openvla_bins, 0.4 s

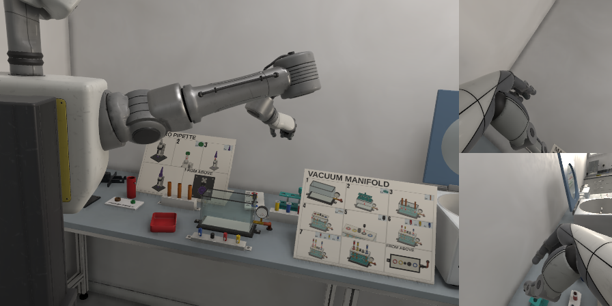R 205 -74 1355, -2 47 88, 100 6 -1, 20, tips 14 24 134, 17 73 136, 7 47 80, -11 44 71. L -594 -193 1272, 75 4 66, 51 60 -62, 104, tips 9 10 133, 25 -112 135, 7 -113 135, -11 -113 131. Base. Camera 1416, 7 -96 -27

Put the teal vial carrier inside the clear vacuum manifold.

165 183 162 92 125 131 46 128 128 128 128 128 128 128 128 128 128 127 128 128 128 128 128 128 128 255 128 128 128 128 128 128 128 128 128 128 128 128 128 128 128
